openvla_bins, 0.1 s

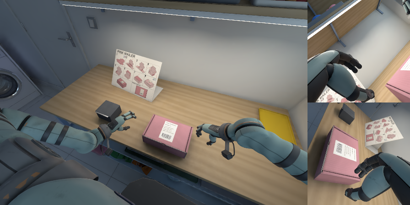R 219 158 547, 1 68 73, -58 -59 56, 36, tips 12 15 104, 18 64 106, 3 64 105. L -111 96 613, 52 11 85, -49 85 18, 50, tips 12 -8 104, 18 -71 105, 3 -71 105. Base. Head 27 46. Camera 1503, -1 -68 -73

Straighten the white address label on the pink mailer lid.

128 128 128 128 128 128 112 128 128 128 128 128 128 128 128 128 128 128 128 128 128 128 160 128 128 128 128 128 128 128 128 128 128 128 128 128 128
